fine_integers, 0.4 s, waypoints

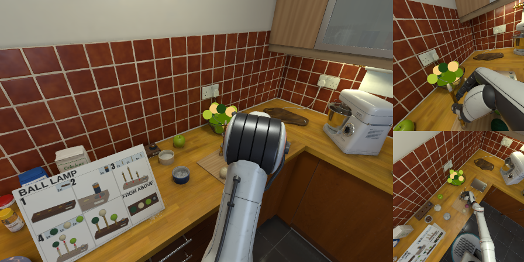R 534 -595 1084, 76 10 -64, 16 -99 4, 0, tips 21 52 176, 24 80 178, 10 62 90, -14 59 80, -31 59 73. Base. Head -42 32. Camera 7 94 1631, 63 -57 -53, -67 -74 0
53415,-59532,108390,-28015,-2426,-13222,0,2069,5236,17591,2384,7955,17773,954,6244,9025,-1438,5944,8019,-3101,5901,7277,0,0,0,-7318,5600

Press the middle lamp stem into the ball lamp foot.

59290,-51653,108593,-26684,-5153,-12632,0,2335,6935,17046,2654,6383,17214,944,6392,8887,-1473,6007,8013,-3027,5859,7302,-19,-37,0,-7315,5599
